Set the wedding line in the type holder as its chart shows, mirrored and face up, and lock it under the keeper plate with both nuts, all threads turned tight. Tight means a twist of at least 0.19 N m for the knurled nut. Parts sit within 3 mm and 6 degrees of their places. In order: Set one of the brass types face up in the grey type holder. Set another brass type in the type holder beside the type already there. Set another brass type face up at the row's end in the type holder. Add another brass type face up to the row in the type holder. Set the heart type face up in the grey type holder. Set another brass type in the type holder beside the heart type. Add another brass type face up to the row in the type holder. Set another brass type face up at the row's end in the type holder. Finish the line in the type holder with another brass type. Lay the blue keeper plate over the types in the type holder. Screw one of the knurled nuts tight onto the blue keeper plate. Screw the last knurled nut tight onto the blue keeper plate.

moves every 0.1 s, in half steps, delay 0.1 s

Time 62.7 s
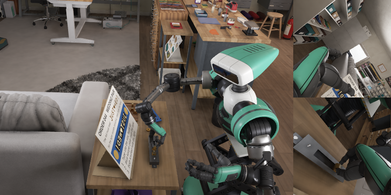C533 R524744514483593467598518500002t515535625i516560626m506544569r490541561l479540556e549697597 L554664418430488570571499570096t515512623i521394624m504394625r487393622l472396602e642740435

R498508501
R500506500
R502504499
R503502500
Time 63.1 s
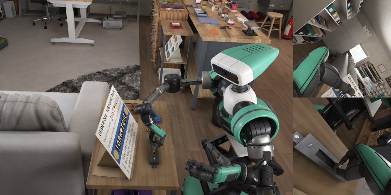C533 R524746514483593467598518500002t515535625i516560626m506544569r490541561l479540556e549698597 L554664418430488571571499570096t515512623i521394624m504394625r487393622l472396602e642740435

R503500500502500499500
R500500500500500494500
R497502500501500489500
R494504500501500486500
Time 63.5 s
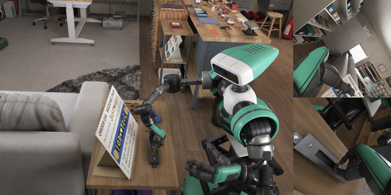C533 R524747514485593467599516500002t515535625i516560626m506544569r490541561l479540556e549698596 L554664418430488571571499570096t515512623i521394624m504394625r487393622l472396602e642740435

R493506498501500483500
R495506497500500484500
R495506494499500487500
R496504493503500492500
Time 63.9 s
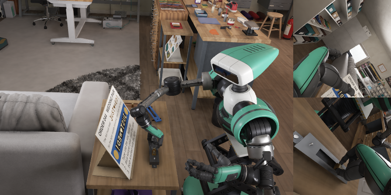C533 R523748514496594468600505501002t515535625i516560626m506544569r490541561l479540556e549700591 L554664418430488570571499570096t515512623i521394624m504394625r487393622l472396602e642740435

R500502494510500496500
R500500494513500499500
hold
hold
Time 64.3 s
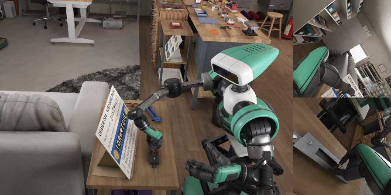C533 R523749513500596473600500501003t516535625i516560626m506544569r490541561l479540556e549699585 L554664418430488571571499570096t515512623i521394624m504394625r487393622l472396602e642740435

hold
hold
Rt499504499i500497499l500500499
R502498499t500501500i500499500l500500499
R502494499500500503500t500499500i500501500l500500501
